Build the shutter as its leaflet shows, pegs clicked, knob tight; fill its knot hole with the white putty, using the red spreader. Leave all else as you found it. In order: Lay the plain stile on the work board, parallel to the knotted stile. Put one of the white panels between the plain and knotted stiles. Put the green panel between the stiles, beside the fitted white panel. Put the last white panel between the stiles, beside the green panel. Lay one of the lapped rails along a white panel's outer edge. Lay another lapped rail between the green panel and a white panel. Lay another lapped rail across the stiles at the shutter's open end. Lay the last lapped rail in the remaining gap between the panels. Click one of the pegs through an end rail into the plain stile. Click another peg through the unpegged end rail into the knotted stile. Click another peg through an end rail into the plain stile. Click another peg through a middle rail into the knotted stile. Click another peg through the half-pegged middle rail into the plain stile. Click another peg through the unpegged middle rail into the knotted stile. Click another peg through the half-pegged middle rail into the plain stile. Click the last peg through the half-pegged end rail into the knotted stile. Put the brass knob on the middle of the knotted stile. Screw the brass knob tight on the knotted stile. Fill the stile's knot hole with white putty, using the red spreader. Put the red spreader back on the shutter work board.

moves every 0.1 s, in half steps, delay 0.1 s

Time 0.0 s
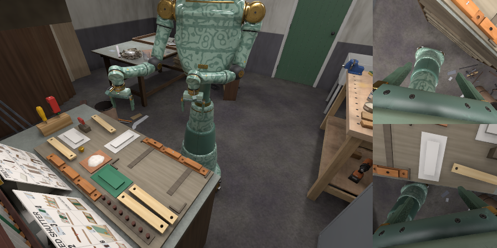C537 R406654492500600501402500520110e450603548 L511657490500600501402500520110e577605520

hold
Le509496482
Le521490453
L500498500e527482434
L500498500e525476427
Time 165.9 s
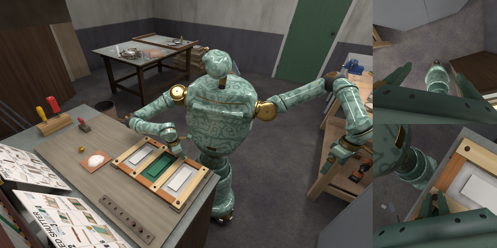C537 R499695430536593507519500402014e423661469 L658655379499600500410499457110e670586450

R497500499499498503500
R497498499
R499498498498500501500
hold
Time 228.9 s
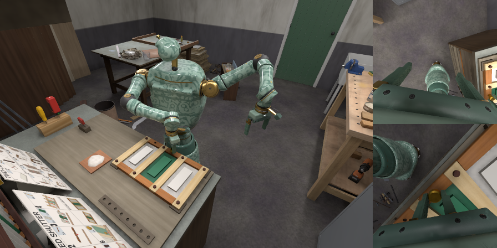C537 R484692440501600500529500404030e421632476 L593655441499600500410499457110e606587511

R502500499502608499500
R502500499502610499500
R502500499500608500500
R502498499500608500500
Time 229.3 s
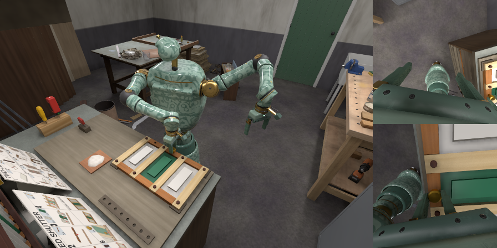C537 R484692440501600500448501414030e422625476 L593655441499600500410499457110e606587511

R502498499502608499500
R499498498502608499500
R499498498500608500500
R499498498500610500500
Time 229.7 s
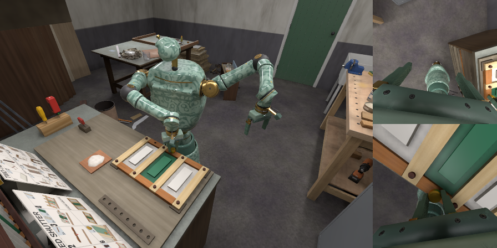C537 R484692440501600501402501480030e424618477 L593655441499600500410499457110e606587511

R499498498500610500500e512476505
R499498498500602500500e504494501
R499498498500562500500
hold
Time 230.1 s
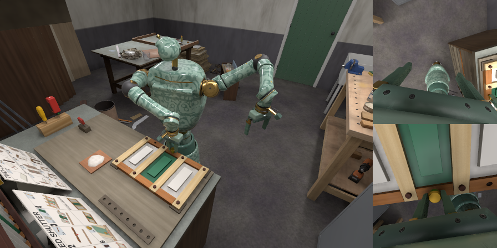C537 R484692440501600501422500562030e426614478 L594655441499600500410499457110e606586511

hold
R499498498498500501500
hold
hold
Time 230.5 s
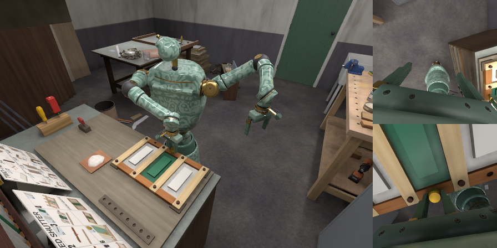C537 R484692440501600501424500565030e426614478 L593655441499600500410499457110e606586511

R497498499500498500511
hold
hold
hold
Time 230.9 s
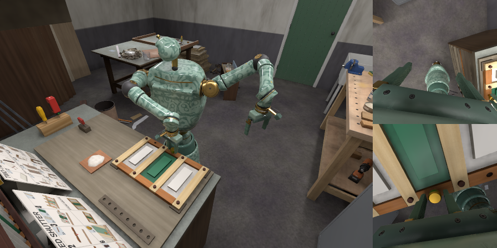C537 R484692440501600501424500565041e426614478 L593655441499600500410499457110e606586511

R501500502500492500500
R501500502500456500500
R500500500500418500500
R500500500500404500500
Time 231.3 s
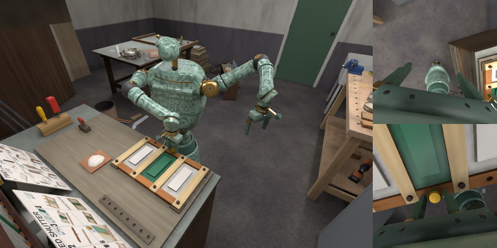C537 R484692440501600501415500553041e425615478 L593655441499600500410499457110e606586511

R501500502498400501500
R501500502497398499500
R500498500500398500500
R500500500500400500500
